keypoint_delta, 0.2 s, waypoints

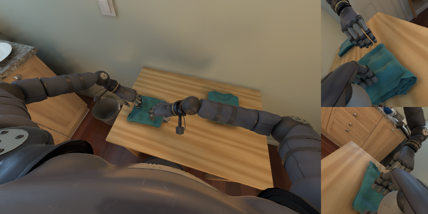R -9 578 251, -12 99 4, -95 -13 27, 45, tips 15 17 124, 21 77 125, 4 77 125, -13 77 122, -28 80 109. L -160 611 351, 13 99 -3, -95 13 27, 46, tips 15 -16 124, 21 -77 125, 4 -77 125, -13 -77 122, -27 -79 109. Camera 1431, 0 87 49, 100 0 0

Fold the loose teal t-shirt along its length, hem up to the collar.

R500500500504501499496500501t500500500i500500500m500500500r500501500l500500500 L501510500502499499493502502t500500500i500500500m500500500r500500500l500500500
